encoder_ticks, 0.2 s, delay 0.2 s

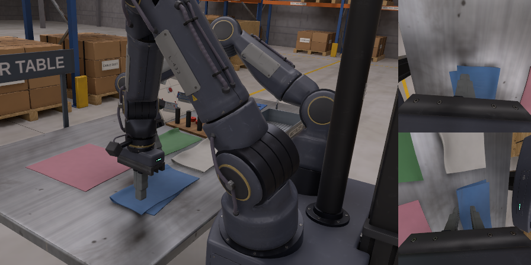R joints -10 63 8 65 -14 87 -60, 483 -55 58, -50 3 -87, -86 6 50, 24. L joints -13 33 0 120 -34 36 -51, 377 133 47, 0 0 -100, 100 -7 0, 0. Torso joints 540. Base. Camera -159 743 491, 50 -80 -33, -84 -54 5
1932,2767,2136,2784,1891,3033,1369,24,1898,2424,2050,3418,1657,2463,1466,0,540,0,0,2048

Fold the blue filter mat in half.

1931,2767,2136,2777,1891,3040,1369,24,1899,2422,2052,3415,1659,2466,1464,0,540,0,0,2048
